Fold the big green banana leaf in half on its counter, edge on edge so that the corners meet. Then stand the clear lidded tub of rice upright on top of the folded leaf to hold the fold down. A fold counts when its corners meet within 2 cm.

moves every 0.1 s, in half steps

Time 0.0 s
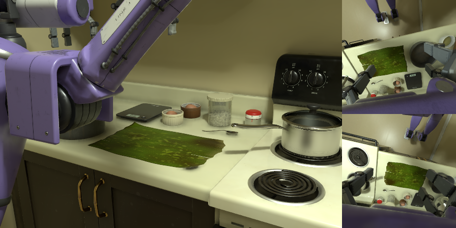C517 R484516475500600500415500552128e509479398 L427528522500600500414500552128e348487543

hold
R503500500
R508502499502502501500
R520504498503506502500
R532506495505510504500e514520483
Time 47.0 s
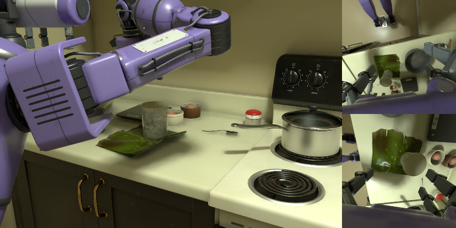C517 R472561537508599512572486568127e523515468 L409528518500600500415500552128e332490540

R512508560503536505500
R516512584502526504500
R519514593505526504500
R520512594505526504500
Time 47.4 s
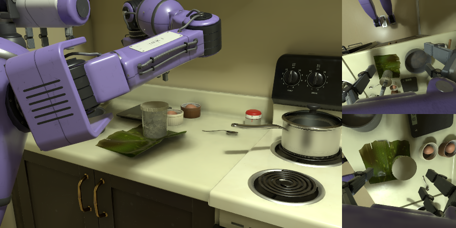C517 R475563553506599512587489547127e517517477 L409528518500600500415500552128e332491540

R520512594505526504500
R519512596506528502500
R520514594508528503500
R518522588508528503500
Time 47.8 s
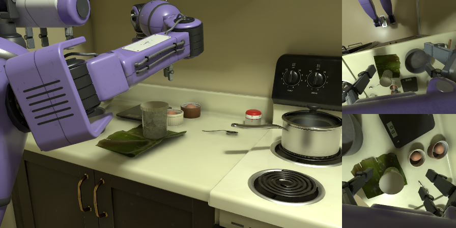C517 R479566574506599513596491528127e507520489 L409528518500600500415500552128e332490540

R518534580506528502500
R519550570506528502500
R518562562506528502500
R513556545506522502500
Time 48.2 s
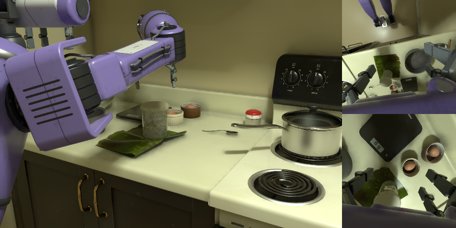C517 R483574588506599514599493508127e495526498 L409528518500600500415500552128e332491540

R508540529507516501500
R506522515
R502510507503502500500
hold
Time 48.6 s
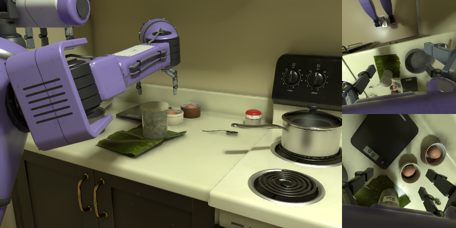C517 R484582593506598516600494498127e493529500 L409528518500600500415500552128e332491540

hold
hold
R500500500
hold
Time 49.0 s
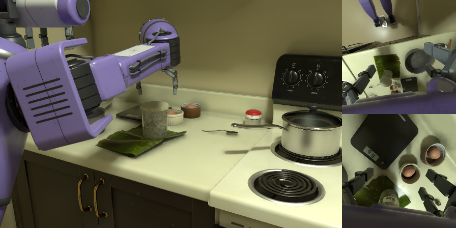C517 R484582594506598517600494498127e493529500 L409528518500600500415500552128e332491540

hold
hold
hold
hold
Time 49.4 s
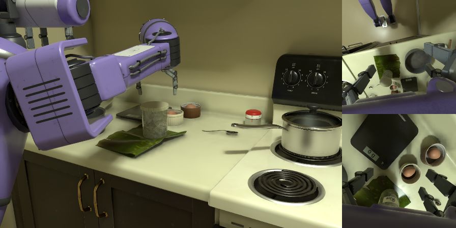C517 R484582594506598517600494498127e493529500 L409528518500600500415500552128e332491540

done
